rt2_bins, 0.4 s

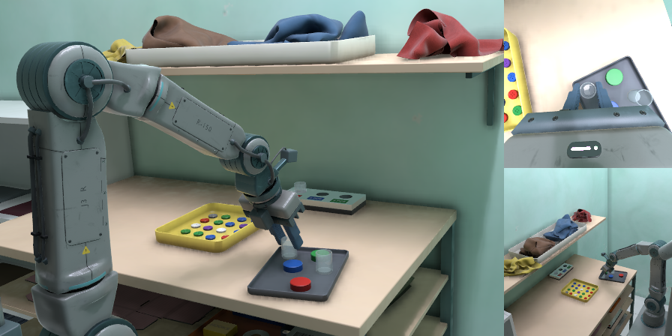R 493 -100 39, 49 -9 -87, -19 -98 0, 29. Base. Camera -459 -610 451, 83 51 -24, 51 -86 -6

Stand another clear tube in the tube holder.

0 142 132 149 128 128 130 191 128 128 128
